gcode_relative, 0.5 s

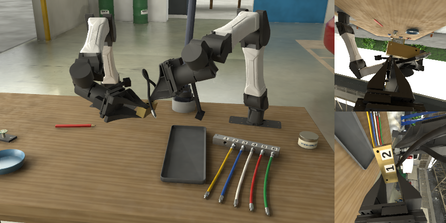R 472 -20 1032, 16 94 -31, -4 32 95, 30. L 421 -1 1057, -7 -94 -34, 99 -9 5, 11. Camera 1331 275 1420, -89 -23 -40, -26 97 1

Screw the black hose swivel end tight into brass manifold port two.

T1 G91 G1 X0.1 Y-0.1 Z0.0 A0.0 B0.0 C0.0 S18.9
T2 G91 G1 X0.6 Y6.0 Z-3.7 A0.9 B5.7 C15.4 S24.8
